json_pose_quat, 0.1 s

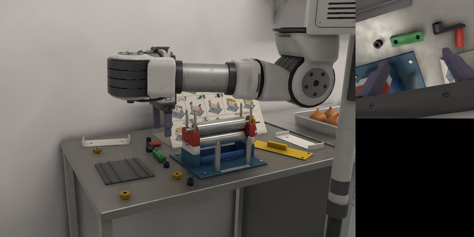R 636 -204 96, -1 0 -100, 65 -76 -1, 90. Base. Camera 266 776 400, 30 -92 -25, -95 -31 0
{"arm": {"position": [0.636, -0.204, 0.096], "rotation": [0.001, -0.938, -0.347, 0.006], "gripper": 0.090}, "base": [0.000, 0.000, 0.000]}

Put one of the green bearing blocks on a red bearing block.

{"arm": {"position": [0.639, -0.184, 0.065], "rotation": [0.001, -0.939, -0.345, 0.001]}}
